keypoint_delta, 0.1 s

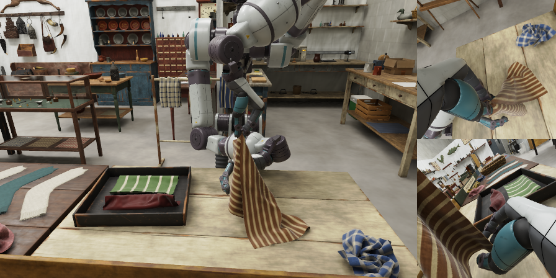R 86 512 844, -30 45 -84, -94 -1 33, 32, tips 21 32 153, 30 84 155, 6 84 154. L 93 298 826, -30 95 -8, -92 -31 -24, 0, tips 22 -55 153, 29 -70 157, 6 -58 154. Base. Camera 1402, -1 36 93, 100 2 0

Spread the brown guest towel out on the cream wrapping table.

R499499500496500502504500499t500503500i500497500m500499500 L500500500t502477490i500524491m500506496 B500500500
